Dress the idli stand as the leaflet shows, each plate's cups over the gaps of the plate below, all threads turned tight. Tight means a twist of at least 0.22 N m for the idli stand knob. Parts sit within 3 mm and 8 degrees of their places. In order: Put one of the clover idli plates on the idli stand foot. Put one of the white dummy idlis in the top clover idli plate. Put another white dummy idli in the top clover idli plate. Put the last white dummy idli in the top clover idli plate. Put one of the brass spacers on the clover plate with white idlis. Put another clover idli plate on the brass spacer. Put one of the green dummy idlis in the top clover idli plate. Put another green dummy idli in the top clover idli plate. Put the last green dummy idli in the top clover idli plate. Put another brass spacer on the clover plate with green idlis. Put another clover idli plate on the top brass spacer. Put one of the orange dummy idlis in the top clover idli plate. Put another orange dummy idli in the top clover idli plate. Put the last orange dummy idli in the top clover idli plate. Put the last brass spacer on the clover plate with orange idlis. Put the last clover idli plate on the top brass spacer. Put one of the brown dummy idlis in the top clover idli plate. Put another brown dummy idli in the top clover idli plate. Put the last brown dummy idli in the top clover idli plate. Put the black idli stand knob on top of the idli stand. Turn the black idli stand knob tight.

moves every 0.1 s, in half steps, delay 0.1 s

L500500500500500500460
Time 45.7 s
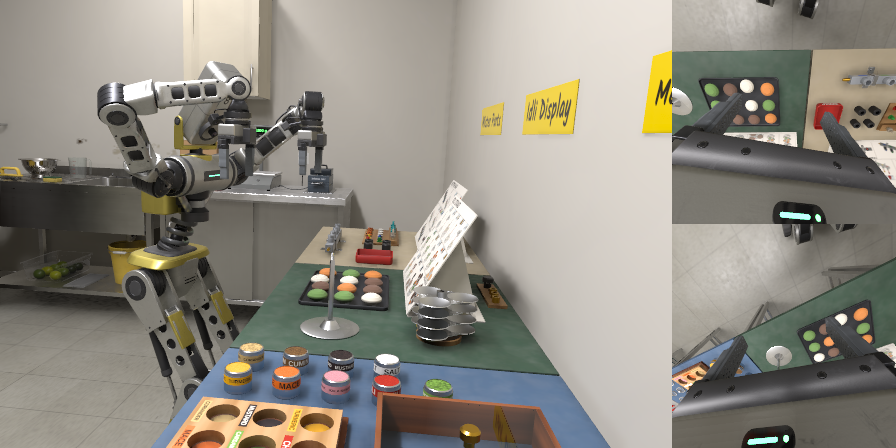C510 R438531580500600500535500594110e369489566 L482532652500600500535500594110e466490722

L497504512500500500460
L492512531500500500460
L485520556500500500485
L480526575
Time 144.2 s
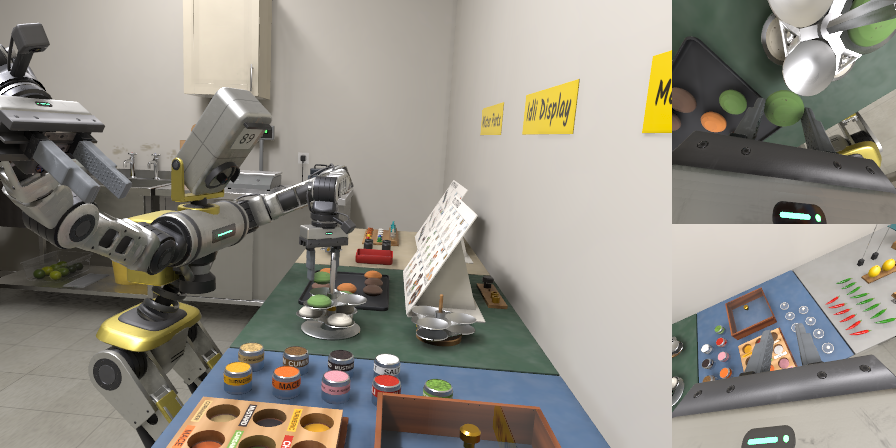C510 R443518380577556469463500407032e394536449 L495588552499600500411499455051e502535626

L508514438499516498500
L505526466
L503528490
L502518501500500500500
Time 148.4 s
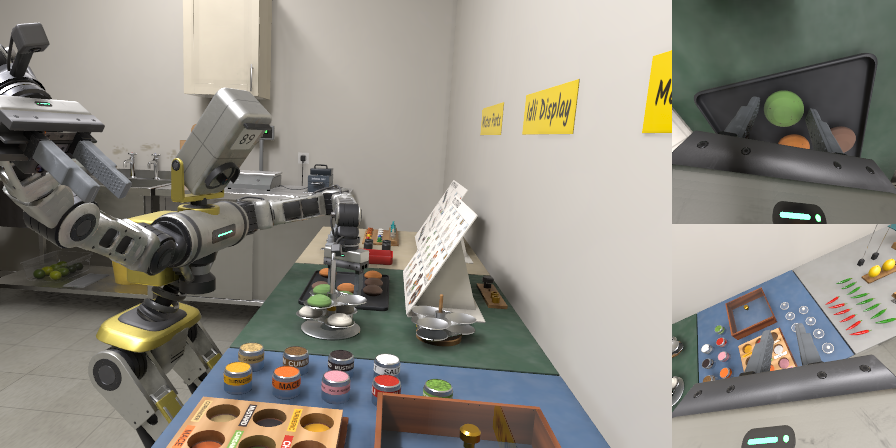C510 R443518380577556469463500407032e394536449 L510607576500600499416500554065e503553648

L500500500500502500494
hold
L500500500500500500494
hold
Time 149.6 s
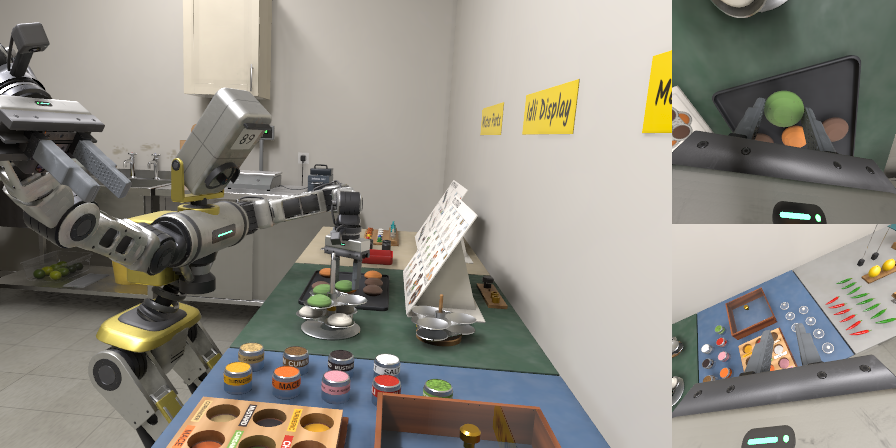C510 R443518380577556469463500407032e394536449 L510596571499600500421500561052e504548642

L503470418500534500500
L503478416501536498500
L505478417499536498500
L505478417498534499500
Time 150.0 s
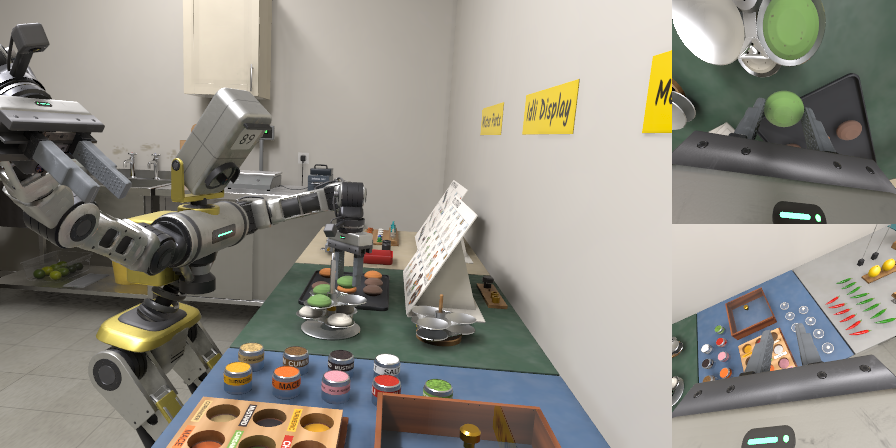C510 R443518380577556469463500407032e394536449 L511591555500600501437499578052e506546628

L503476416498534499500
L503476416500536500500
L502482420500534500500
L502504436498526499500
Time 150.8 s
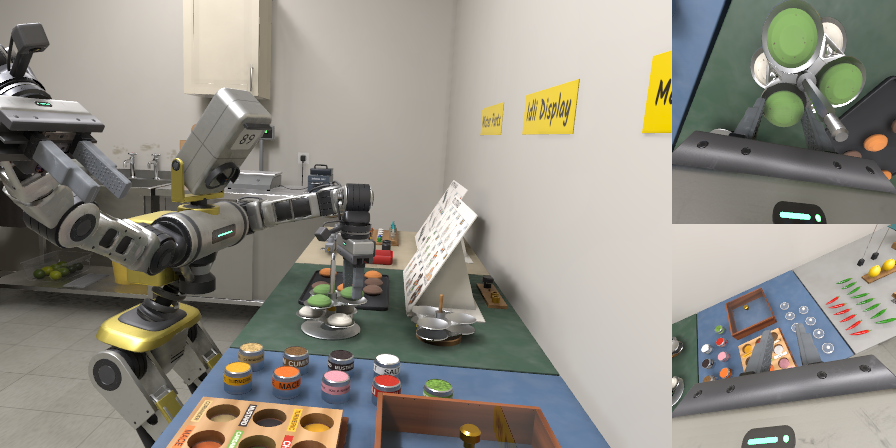C510 R443518380577556469463500407032e394536449 L512590528499600500470500595052e502546599

hold
L500500500500502500500
hold
hold
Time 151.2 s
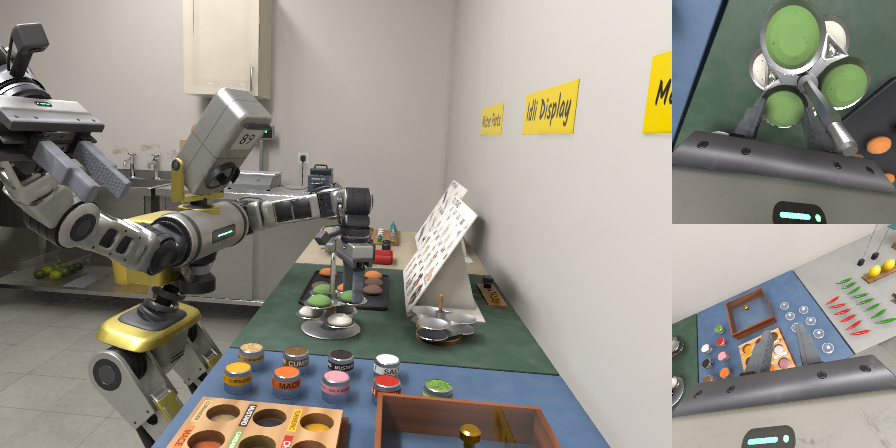C510 R443518380577556469463500407032e394536449 L512592528499600500471500596052e502547599

L500500500500498500514
hold
hold
hold
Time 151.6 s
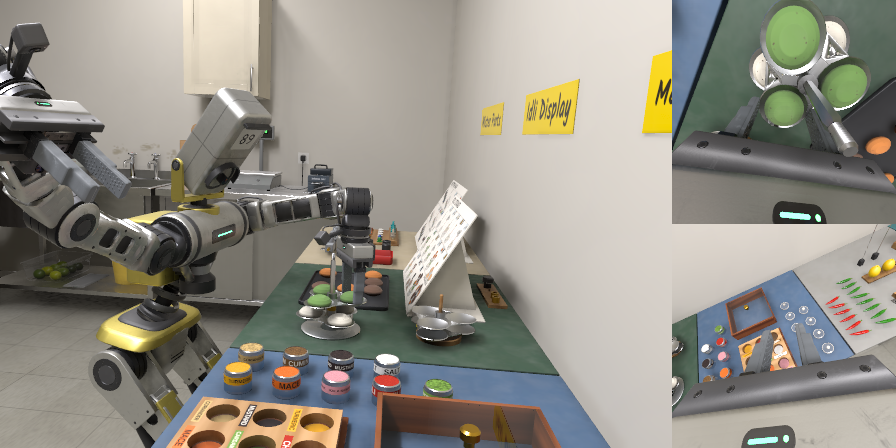C510 R443518380577556469463500407032e394536449 L512592528499600500470500595066e502547599

L500496500
L499476502
L499458510
L502462542
L503476577e517482577
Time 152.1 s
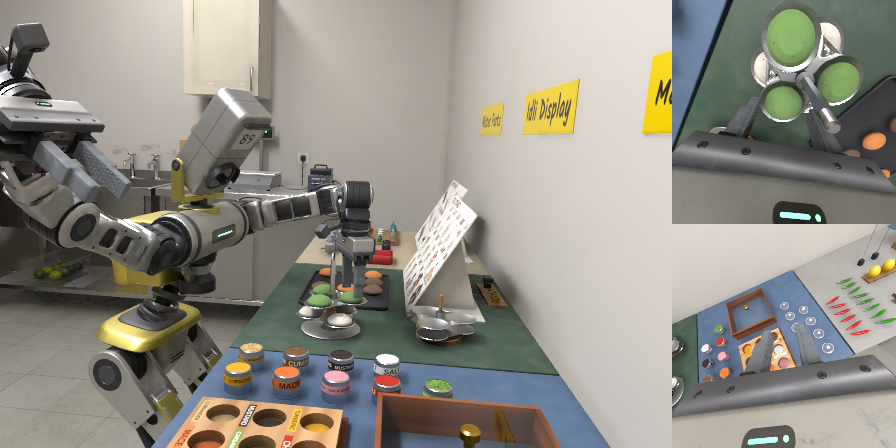C510 R443518380577556469463500407032e394536449 L512587529500600500470500595066e502545600

L503488598
L502496604
L503500600
L503502592
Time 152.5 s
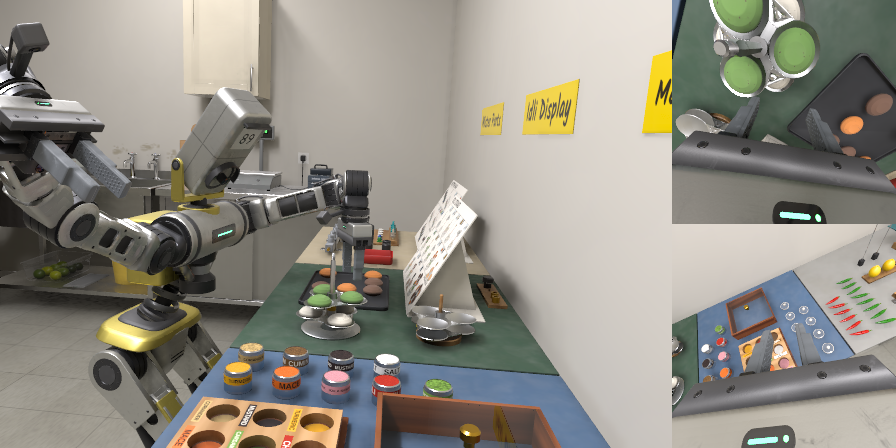C510 R443518380577556470463500407032e394536449 L513584549500600500470500595066e505543619

L500502572
L499500549
L500500523
L500500506
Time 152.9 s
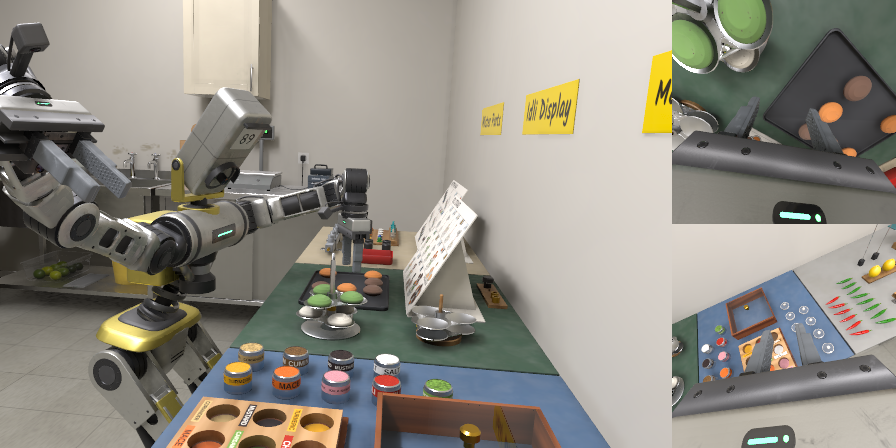C510 R443518380577556469463500407032e394536449 L513584565500600500470500595066e505545635

hold
hold
hold
B500500504
B500500511
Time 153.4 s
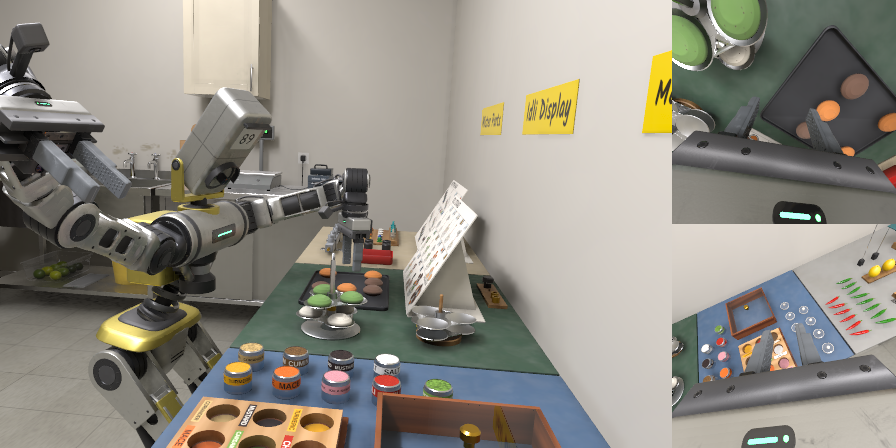C510 R443518380577556470464500407032e394536449 L513584566499600500470500595066e505545636

B500500520
R502500501 B500500528
B500500535
R502500501 L499500502 B500500542
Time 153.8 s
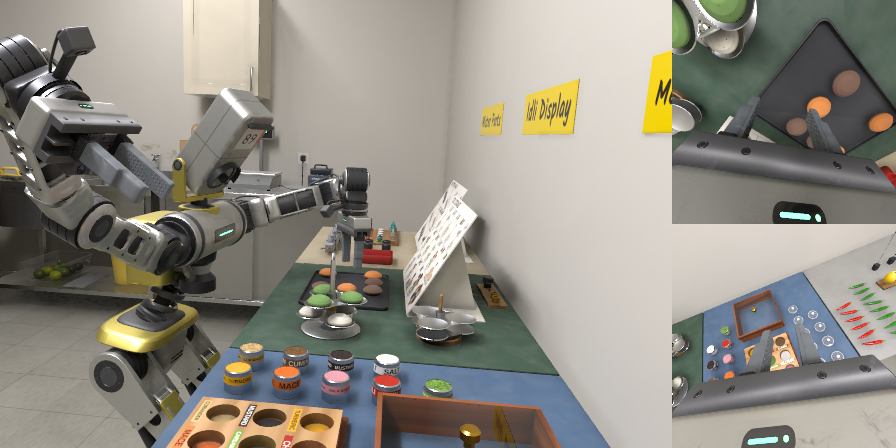C510 R456518383579556475470500405032e401536449 L514584573499600500464500593066e501545641

R502500501 B500500549
B500500556
R501500502 B500500561
B500500566
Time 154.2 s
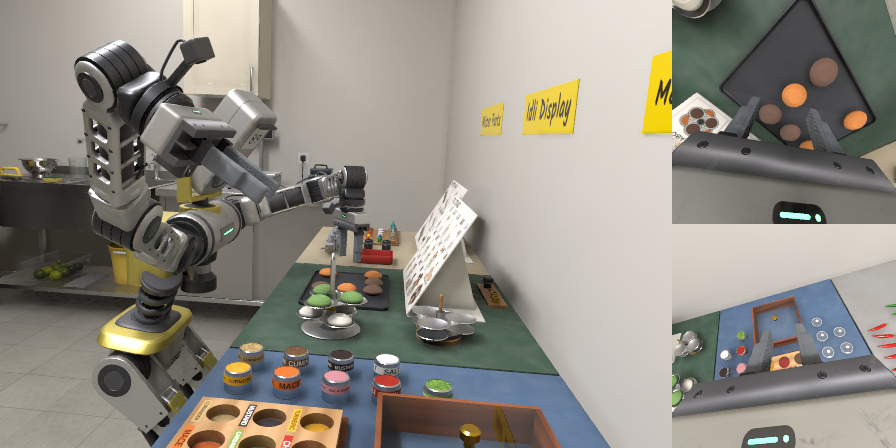C510 R490518395582556490487500401032e426536450 L512584593499600500447500585066e487545658

L499502502 B500500571
R502498501 B500500575
B500500577
B500500579
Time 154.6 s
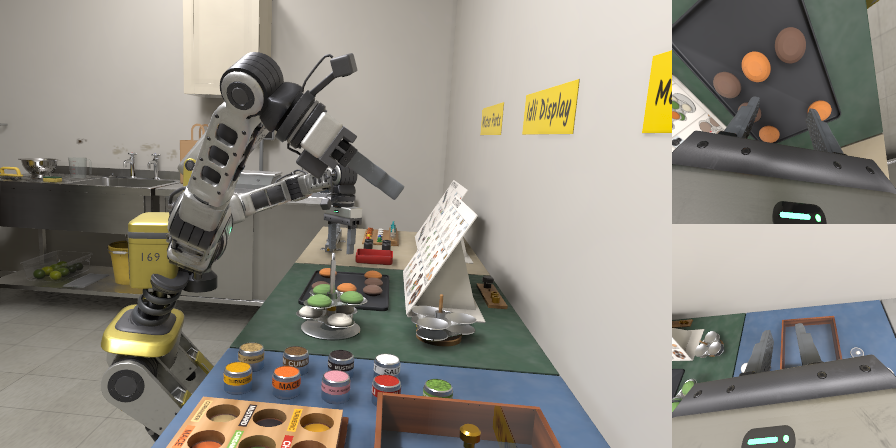C510 R524518415583556506507500400032e446536455 L506584613499600500432500573066e471545671

B500500581
B500500582
B500500582
B500500581
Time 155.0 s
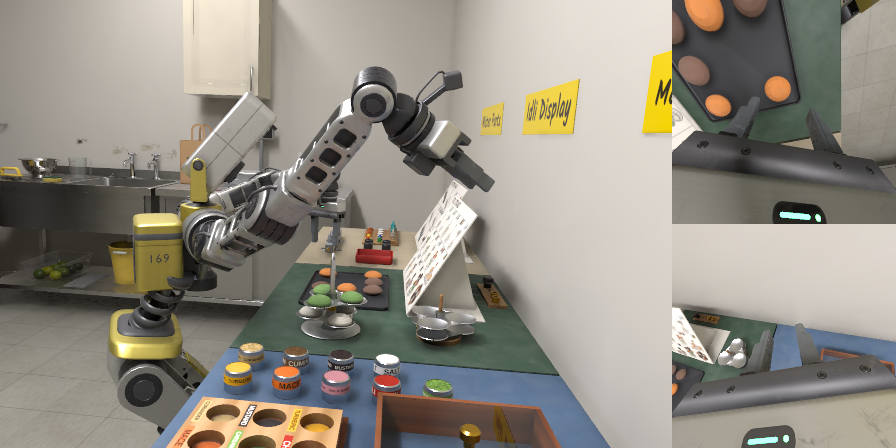C510 R563518454578556529535500406032e481536473 L492584639500600499414500551066e439545686

B500500579
B500500577
B500500574
B500500569
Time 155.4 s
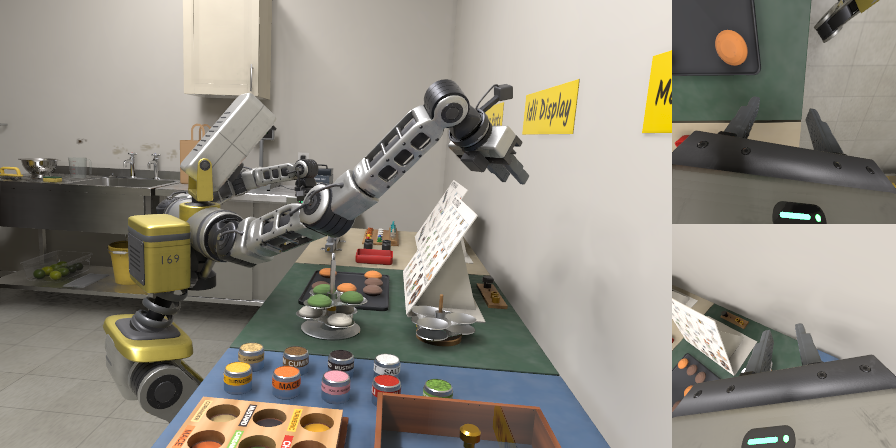C510 R585518490570556544553500415032e498536488 L476584656500600499405500532066e418545690

B500500564
R499500498 B500500559
B500500554
B500500547
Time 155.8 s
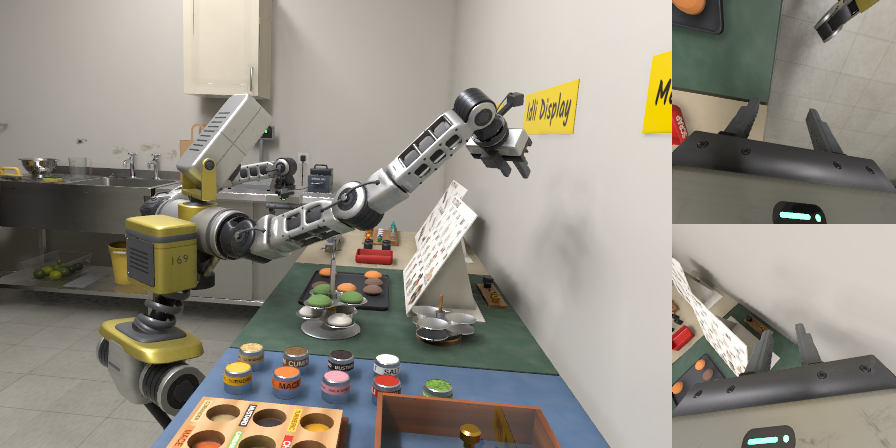C510 R598518525560556557569500427032e513536508 L459584668500600499401500513066e395545690

R501500498 L502498501 B500500540
B500500532
R501500498 B500500525
R499500498 L501500498 B500500517
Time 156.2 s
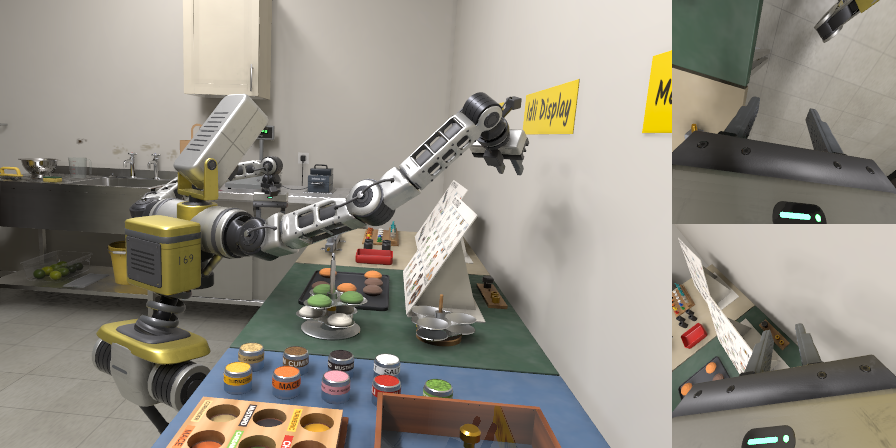C510 R602518549553556564577500436032e521536524 L448584674500600499400500501066e379545687

R499500496 B500500509
B501500507
B503500519
R501500504 B507500537
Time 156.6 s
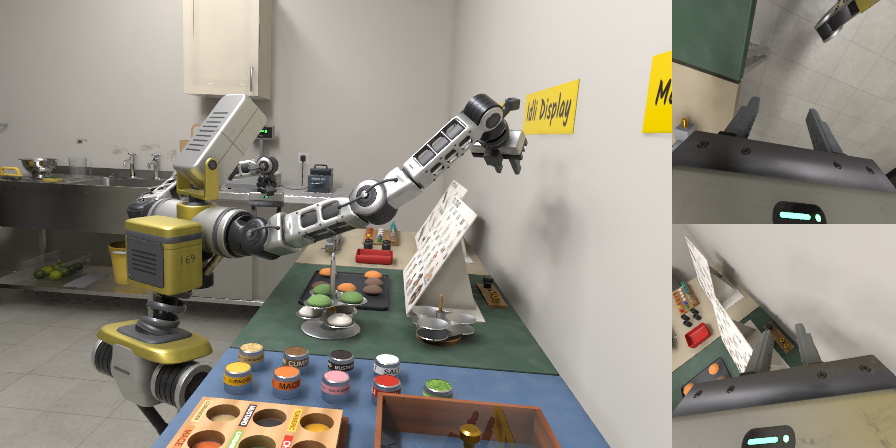C510 R603518554551556565579500438032e522536527 L445584675500600499400500499066e376545687

R500500508 B510500550
B510501554
B508501549
L498500499 B506500534
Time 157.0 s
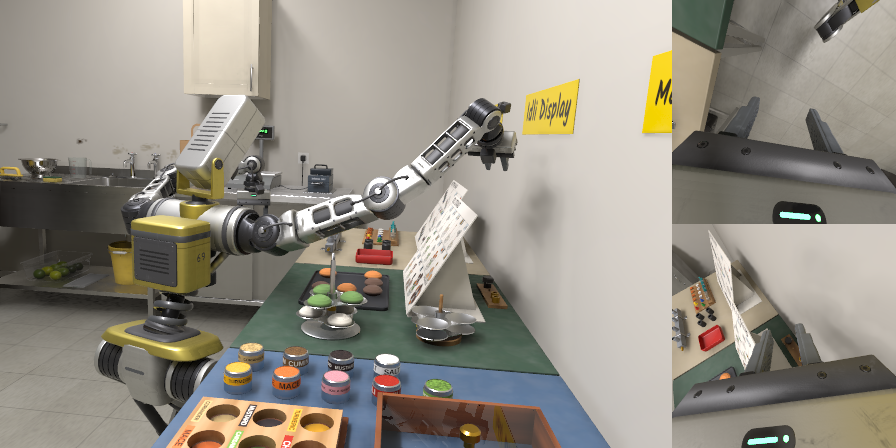C510 R606518588541556572587500451032e530536546 L432584683500600499401500484066e363545685

B503500515
R502500494 L502500499
hold
hold
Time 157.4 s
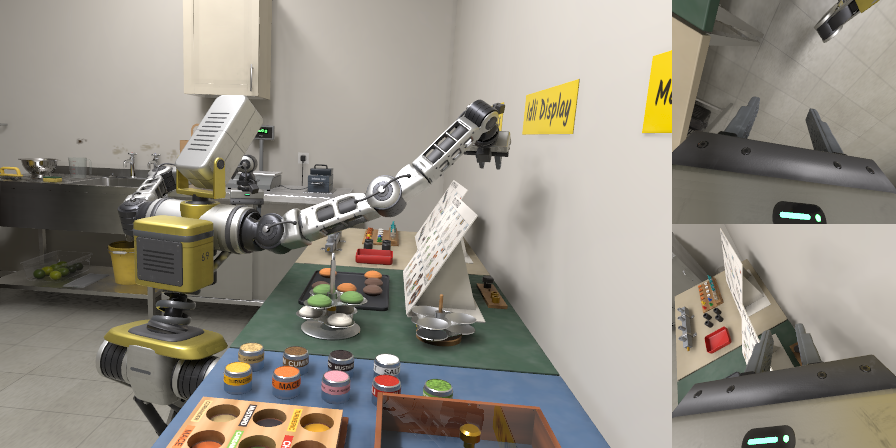C510 R606518597538556574589500454032e532536555 L428584685500600499402500480066e357545683

hold
R508514484507496498500
R517528465514494493500
R528542447521490491500e510554476
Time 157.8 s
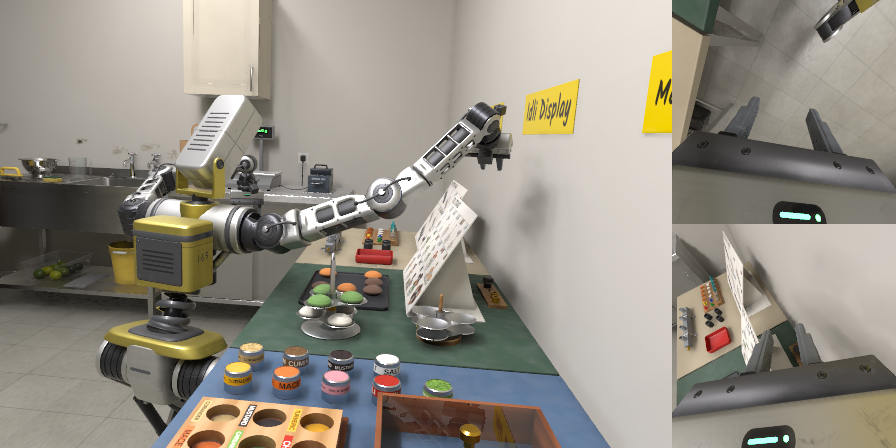C510 R607519594537553576590500456032e532537554 L428584685500600499402500479066e357545683

R529552444526486488500e511554480
R525570459525484490500
R519584482523480492500
R512590501520480493500
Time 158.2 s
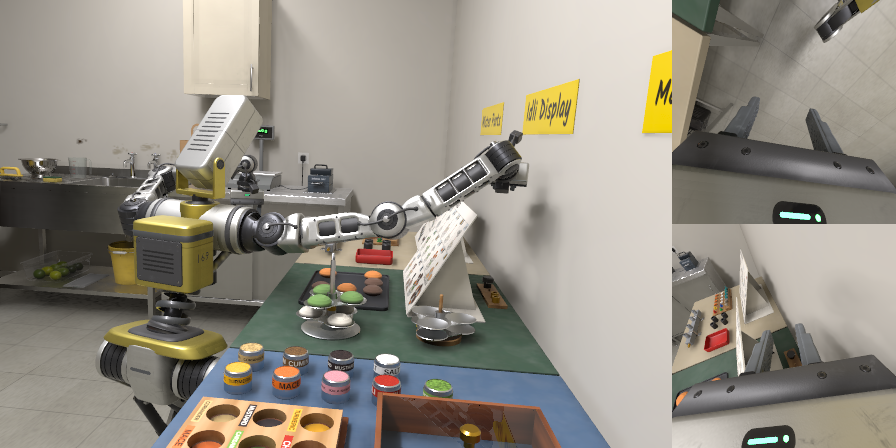C510 R612533585532535588594500466032e535550549 L428584685500600499402500479066e357545683

R506590508516482496500
R502590507507490498500
R500586508500496500500
R500586506496500501500
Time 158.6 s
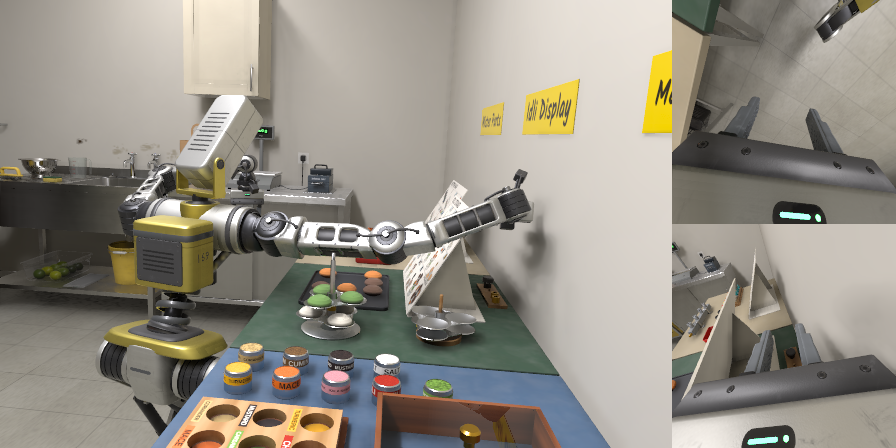C510 R614555586523526594597500476032e533564541 L428584685500600499402500479066e357545683

R500586508493502502500
R500586506493502502500e483538477
R500584506493502502500
R500584506494502500500
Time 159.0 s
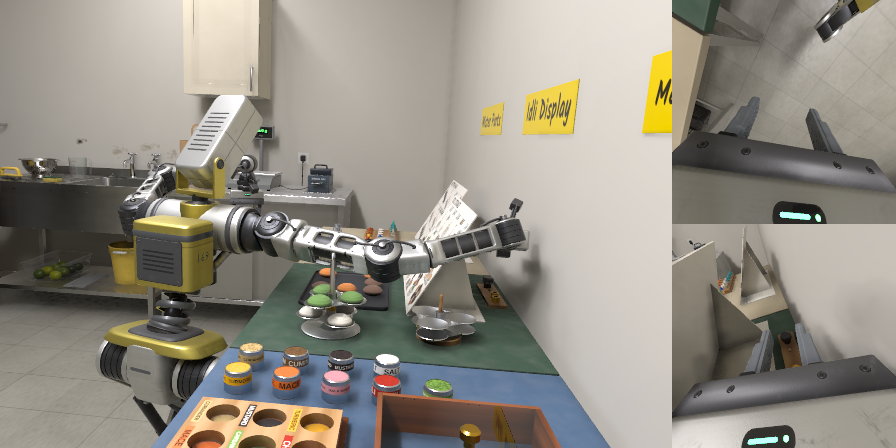C510 R614571587524530592597500475032e531570536 L428584685500600499402500479066e357545683

R498584506493502502500
R499568504495502503500
R501548502
R501524502498500499500
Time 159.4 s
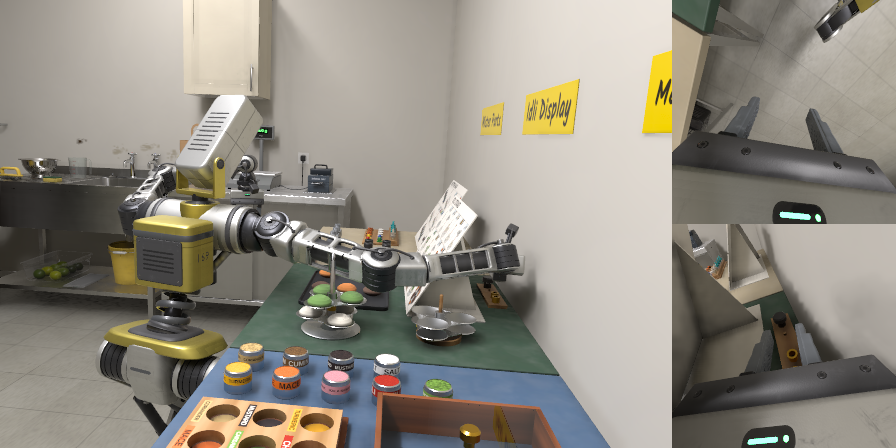C510 R614587589525534591596500473032e529575533 L428584685500600499402500479066e357545683

hold
hold
hold
R501518504
R503538511
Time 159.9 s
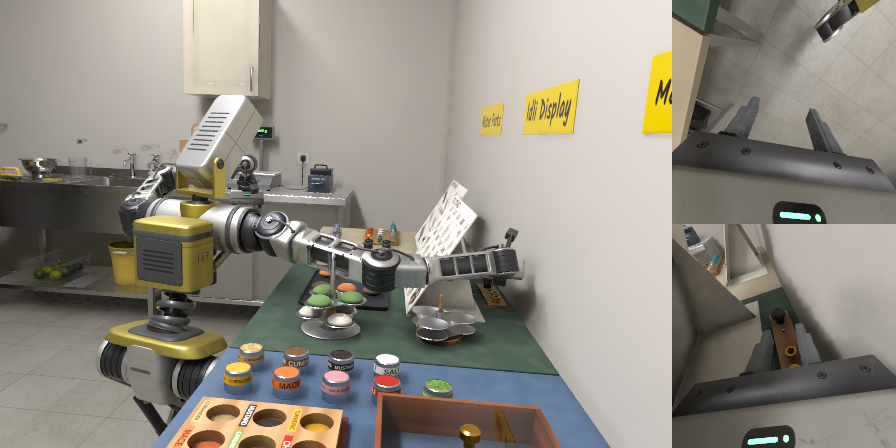C510 R614589589525535590596500473032e529576533 L428584685500600499402500479066e357545683

R505550514
R505552514498500501500
R504546509
R503534505
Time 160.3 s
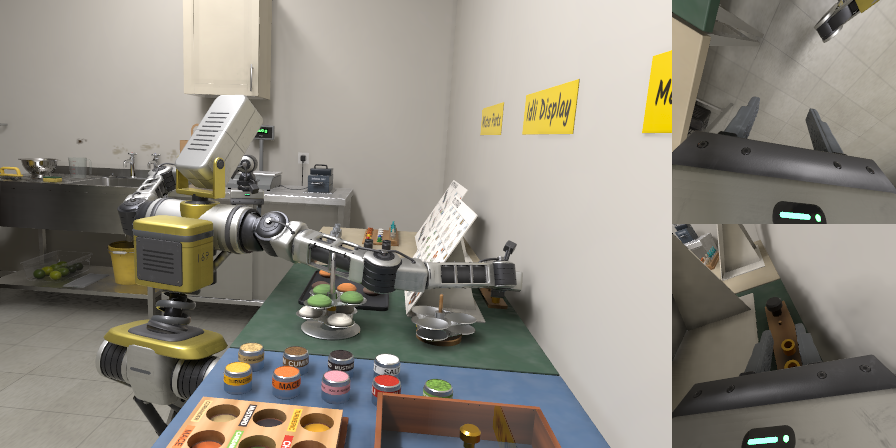C510 R615599591525536590596500473032e529577535 L428584685500600499402500479066e357545683

R500518500
hold
hold
hold
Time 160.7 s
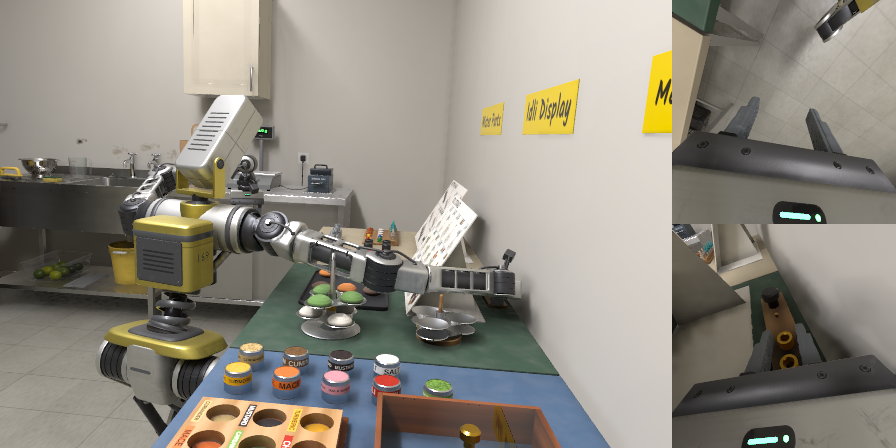C510 R615604592525536590596500473032e530577536 L428584685500600499402500479066e357545683

R500500500500500500468
hold
hold
hold
R500488500e498506499
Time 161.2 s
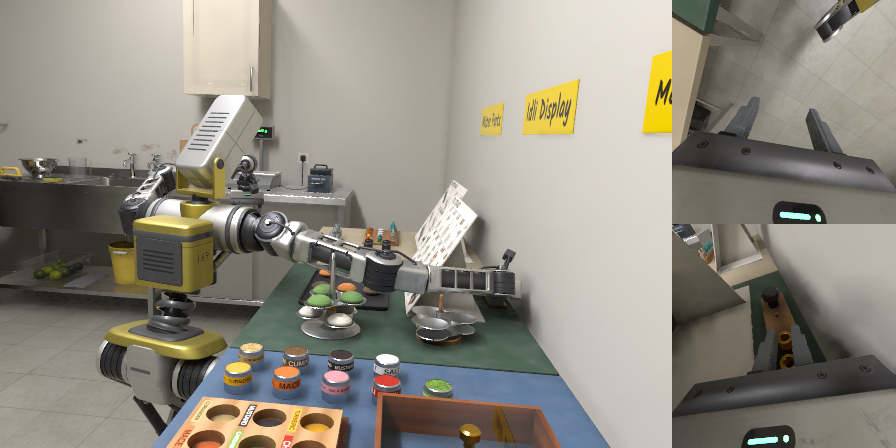C510 R615604592525536590596500473020e530577536 L428584685500600499402500479066e357545683

R499466498
R498444491
R494426482502500499500
R494414482504500499500
